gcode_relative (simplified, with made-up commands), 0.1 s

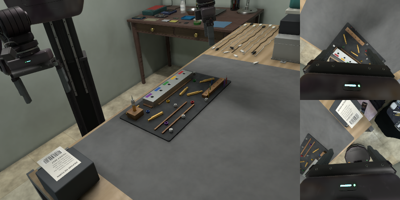R 460 -52 221, 16 7 -99, -16 -98 -10, 110. L 327 561 215, 8 5 -100, 92 -38 6, 110. Base. Camera 1133 91 539, -82 20 -54, 31 94 -13

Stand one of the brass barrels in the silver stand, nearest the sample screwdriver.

T2 G91 G1 X-3.5 Y-4.0 Z-5.5 A-0.2 B0.3 C-7.4 S110.0
